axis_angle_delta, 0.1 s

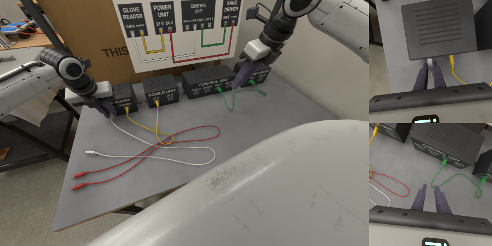R 404 -420 167, 26 2 -97, 9 -100 0, 26. L 615 74 50, 26 -4 -97, -18 -98 0, 15. Base. Head -29 52. Camera 135 -36 453, 54 -29 -79, -48 -88 0

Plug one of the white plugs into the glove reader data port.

right position: 0.1 0.0 0.0; rotation: 0.26 0.96 0.07 0.1
left position: 0.9 -0.2 0.0; rotation: -0.25 -0.97 0.05 0.6; gripper: 0.8
base: 0.0 0.0 0.0
